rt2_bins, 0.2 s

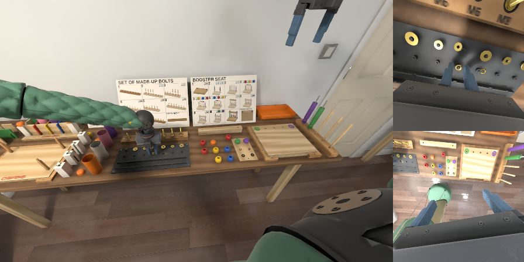R 490 -556 525, 0 0 -100, 0 -100 0, 110. L 700 -37 20, 0 0 -100, -30 -95 0, 24. Base. Camera 138 -39 619, 69 -30 -66, -40 -92 0

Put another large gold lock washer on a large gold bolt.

0 128 128 128 128 128 128 0 127 128 127 128 128 128 255 128 128 128
